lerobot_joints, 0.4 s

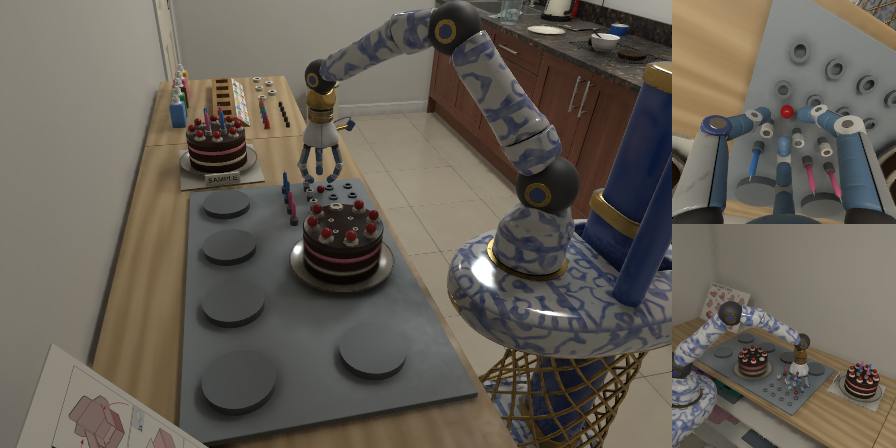R joints 50 37 6 85 -4 58 -127, 424 -381 61, 0 0 -100, 12 99 0, 37, tips 0 -26 147, 23 13 147, -23 13 146. Torso joints 494. Base. Camera 631 716 645, -19 -82 -55, -98 21 2
{"j1.pos": 50.3, "j2.pos": 37.0, "j3.pos": 6.0, "j4.pos": 84.8, "j5.pos": -4.3, "j6.pos": 58.0, "j7.pos": -126.6, "grip.pos": 26, "thumb_x.pos": 0.0, "thumb_y.pos": -26.1, "thumb_z.pos": 146.8, "index_x.pos": 22.9, "index_y.pos": 12.9, "index_z.pos": 146.5, "middle_x.pos": -23.2, "middle_y.pos": 13.4, "middle_z.pos": 146.3, "t1.pos": 494.1, "forward.pos": 0.0, "left.pos": 0.0, "turn_left.pos": 0.0}

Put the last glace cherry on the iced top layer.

{"j1.pos": 50.5, "j2.pos": 38.7, "j3.pos": 5.9, "j4.pos": 85.8, "j5.pos": -4.5, "j6.pos": 55.4, "j7.pos": -126.6, "grip.pos": 26, "thumb_x.pos": 0.0, "thumb_y.pos": -26.1, "thumb_z.pos": 146.7, "index_x.pos": 23.0, "index_y.pos": 13.0, "index_z.pos": 146.5, "middle_x.pos": -23.3, "middle_y.pos": 13.5, "middle_z.pos": 146.3, "t1.pos": 494.1, "forward.pos": 0.0, "left.pos": 0.2, "turn_left.pos": 0.0}
